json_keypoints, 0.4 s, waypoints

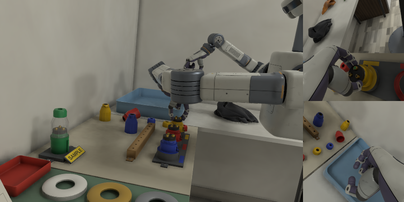R 417 -435 1034, 1 0 -100, 97 26 1, 10, tips 17 29 106, 18 65 108, 7 44 74, -10 40 66, -21 40 59. L 448 -144 872, 0 -1 -100, 80 61 -1, 38, tips 15 -21 124, 23 -73 125, 6 -74 125, -10 -43 56, -22 -42 51. Camera 374 938 1171, 17 -96 -21, -98 -20 9
{"right": {"points": [416.4, -434.9, 1154.2, 402.5, -438.6, 1034.1, 431.7, -430.7, 1034.3], "thumb": [17.5, 28.9, 106.4], "index": [17.8, 64.7, 107.7], "middle": [6.5, 43.8, 74.0], "ring": [-9.8, 40.0, 65.8], "little": [-21.1, 39.5, 59.0]}, "left": {"points": [448.6, -142.5, 992.2, 471.2, -126.3, 871.9, 424.9, -161.5, 872.6], "thumb": [15.4, -20.6, 124.0], "index": [23.5, -73.5, 125.1], "middle": [6.3, -74.1, 125.2], "ring": [-10.0, -43.1, 55.9], "little": [-22.0, -42.4, 50.8]}}

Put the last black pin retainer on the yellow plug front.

{"right": {"points": [416.6, -435.2, 1153.9, 385.8, -443.4, 1033.8, 448.7, -426.4, 1034.1], "thumb": [19.5, 2.5, 125.0], "index": [17.6, 94.4, 125.9], "middle": [4.5, 61.7, 113.5], "ring": [-9.9, 40.4, 65.9], "little": [-21.8, 39.6, 58.6]}, "left": {"points": [448.7, -142.6, 991.3, 465.5, -130.8, 871.1, 430.9, -157.1, 871.5], "thumb": [16.9, -40.8, 119.6], "index": [22.1, -62.4, 123.0], "middle": [6.2, -64.0, 122.7], "ring": [-10.1, -43.3, 55.7], "little": [-21.7, -42.4, 50.7]}}
